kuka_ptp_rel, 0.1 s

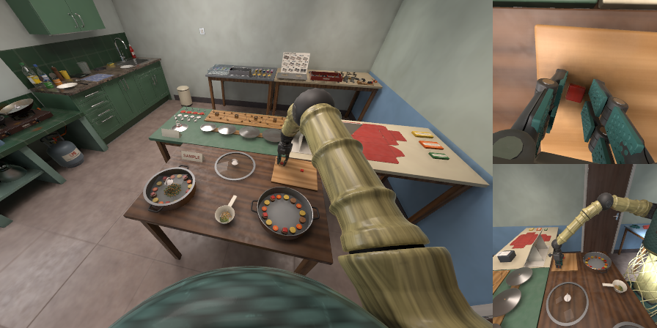R joints 103 -1 -10 59 14 -46 20, 943 -285 40, -1 0 -100, -51 -86 1, 30. Torso joints 750. Camera 133 -4 803, 72 -3 -69, -4 -100 0

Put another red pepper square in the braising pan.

PTP_REL {A1 -0.09, A2 0.01, A3 0.00, A4 -0.11, A5 0.00, A6 -0.04, A7 0.01}
